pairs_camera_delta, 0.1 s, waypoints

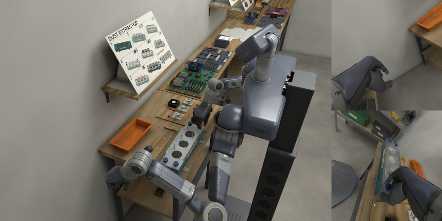R 203 87 1559, 1 81 59, -69 43 -57, 15, tips 15 24 124, 16 64 124, 6 44 75, -10 40 66, -21 39 60. L -176 304 1124, 1 81 59, 89 26 -37, 11, tips 15 -29 125, 15 -65 126, 7 -44 74, -10 -40 66, -21 -39 60. Base. Camera 1064, -1 -80 -59

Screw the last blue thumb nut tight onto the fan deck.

R: position x=-15 y=-3 z=+2 rotation rx=+0.1 ry=-18.3 rz=-13.2 grip=+3 thumb thumb_x=+0 thumb_y=+0 thumb_z=+0 index index_x=-1 index_y=+5 index_z=+1 middle middle_x=+0 middle_y=+0 middle_z=-1 ring ring_x=+0 ring_y=+0 ring_z=+0 little little_x=+0 little_y=+0 little_z=+0 | L: position x=+0 y=-1 z=+0 rotation rx=+0.2 ry=-0.3 rz=+0.4 grip=-1 thumb thumb_x=+1 thumb_y=+0 thumb_z=+0 index index_x=+0 index_y=+0 index_z=+0 middle middle_x=+0 middle_y=+0 middle_z=+0 ring ring_x=+0 ring_y=-1 ring_z=-1 little little_x=+1 little_y=+0 little_z=+0 | base forward=+0 left=+0 turn_left=+0.0
